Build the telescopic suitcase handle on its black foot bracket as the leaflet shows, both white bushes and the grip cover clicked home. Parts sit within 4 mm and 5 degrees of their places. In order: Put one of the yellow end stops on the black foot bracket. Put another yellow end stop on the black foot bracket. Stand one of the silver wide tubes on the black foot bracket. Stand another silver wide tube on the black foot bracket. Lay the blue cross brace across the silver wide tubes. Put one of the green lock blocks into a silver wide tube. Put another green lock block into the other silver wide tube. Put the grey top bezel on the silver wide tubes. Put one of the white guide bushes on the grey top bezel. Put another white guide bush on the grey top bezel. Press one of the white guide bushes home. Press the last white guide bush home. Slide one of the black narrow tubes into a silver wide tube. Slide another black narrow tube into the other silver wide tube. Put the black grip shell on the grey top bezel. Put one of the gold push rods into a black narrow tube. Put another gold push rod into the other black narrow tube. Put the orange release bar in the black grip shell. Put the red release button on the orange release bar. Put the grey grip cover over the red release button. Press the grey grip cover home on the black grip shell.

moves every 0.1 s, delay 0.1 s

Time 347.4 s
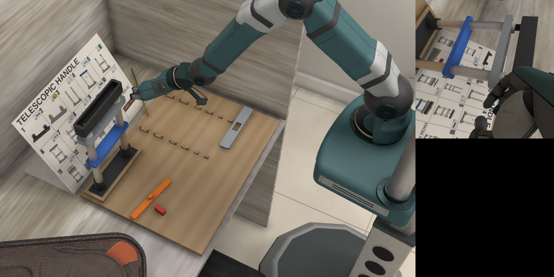C551 R458795532466568565411499455008t517531607i518563608m507544575e550686498

R494551529486514497500
R493550529487513497500
R492550529487513497500
R492550529487514497500
R491550529487514497500
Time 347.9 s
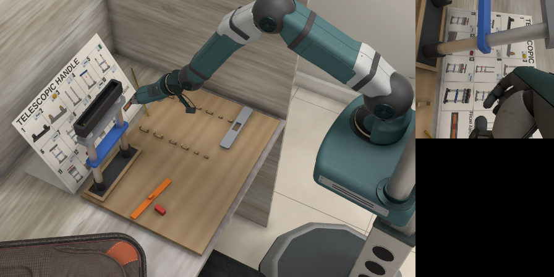C551 R456819545483582554403496475008t517531607i518563608m507544575e540706508

R492550529488514497500
R492545526489513498500
R494539523491511498500
R495528516494508499500
R497517510496505500500
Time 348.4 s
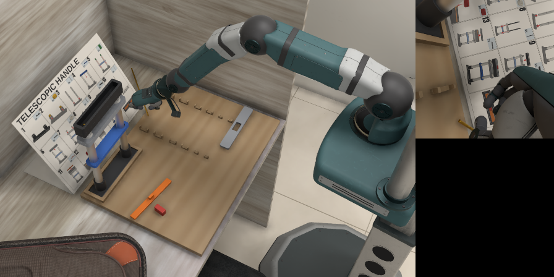C551 R453846559500593536400499502008t517531607i518563608m507544575e535731517

R498507504
R500502501
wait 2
R500499500500500500500
R500500500
R500503501
